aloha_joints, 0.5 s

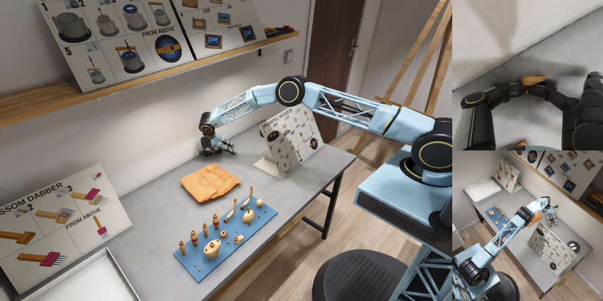R joints -13 76 16 49 137 -52 -20, 982 237 6, 27 -23 -94, -49 -87 7, 9, tips 0 -18 157, 30 117 164, 0 13 159, -30 119 161. Torso joints 519. Base. Camera -63 919 880, 66 -49 -57, -63 -78 -6
[-0.229, 1.322, 0.279, 0.858, 2.389, -0.901, -0.340, 0.06, 0.000, -0.018, 0.157, 0.030, 0.117, 0.164, 0.000, 0.013, 0.159, -0.030, 0.119, 0.161, 0.519, 0.000, 0.000, 0.000]

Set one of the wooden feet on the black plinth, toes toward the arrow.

[-0.229, 1.322, 0.279, 0.857, 2.389, -0.901, -0.341, 0.00, 0.000, -0.014, 0.156, 0.030, 0.109, 0.169, 0.000, 0.007, 0.156, -0.030, 0.109, 0.169, 0.519, 0.000, 0.000, 0.000]
